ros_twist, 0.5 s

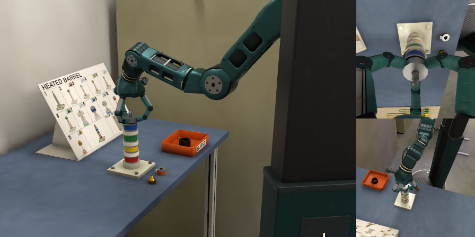R 393 423 171, -1 0 -100, -90 -43 1, 35, tips 0 -27 136, 22 13 136, -22 13 135. Base. Camera -1011 436 652, 94 -11 -32, -12 -99 0

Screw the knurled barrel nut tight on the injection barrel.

twist: {linear: {x: 0.001, y: 0.002, z: 0.000}, angular: {x: 0.00, y: -0.01, z: -2.06}}
gripper: {position: 0.020}
thumb: {thumb_x: 0.000, thumb_y: 0.000, thumb_z: 0.000}
index: {index_x: 0.000, index_y: 0.000, index_z: 0.000}
middle: {middle_x: 0.000, middle_y: 0.000, middle_z: 0.000}
cmd_vel: {linear: {x: 0.000, y: 0.000}, angular: {z: 0.000}}
